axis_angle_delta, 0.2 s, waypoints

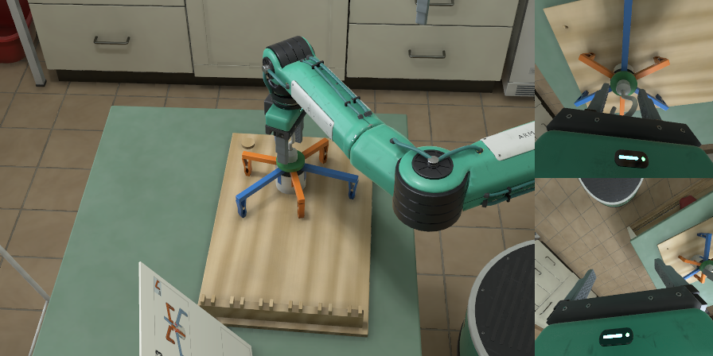R 497 19 1118, 0 0 -100, 0 100 0, 110. L 655 348 954, 0 0 -100, 1 100 0, 54. Camera 193 1358 2032, 31 -62 -72, -90 -42 -3

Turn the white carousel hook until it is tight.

right position: 0.0 0.0 0.0
left position: 0.0 0.0 0.0; rotation: 0.00 0.00 1.00 29.0
